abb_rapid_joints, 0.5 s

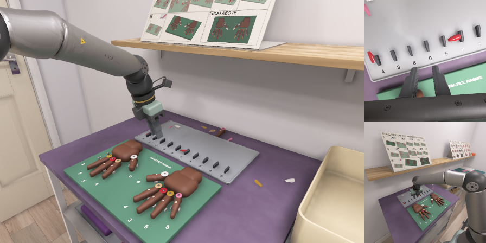R joints -16 16 -3 98 -7 54 29, 563 102 70, 22 -7 -97, -20 -98 2, 24. Torso joints 299. Base. Camera 125 -398 414, 68 60 -42, 65 -76 -2
MoveAbsJ [-16.0,16.5,-2.6,98.2,-7.3,53.8,28.5], vmax, fine, tool0;
g_MoveTo 24.0;
Set_torso [299.0];
Set_base [0.0,0.0,0.0];

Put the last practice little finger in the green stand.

MoveAbsJ [-4.4,35.3,-0.7,72.3,-1.7,61.2,7.2], vmax, fine, tool0;
Set_base [0.0,-0.1,0.0];
